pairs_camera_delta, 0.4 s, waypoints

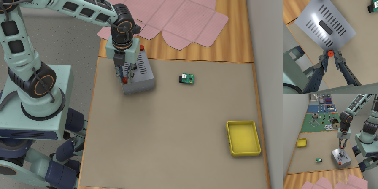R -57 -59 1357, 1 56 83, 97 21 -15, 19. Base. Camera 1176, -1 -57 -82

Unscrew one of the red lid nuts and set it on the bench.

position x=+0 y=+0 z=+0 rotation rx=-0.6 ry=-26.3 rz=-38.7 grip=-19 | base forward=+0 left=+0 turn_left=+0.0
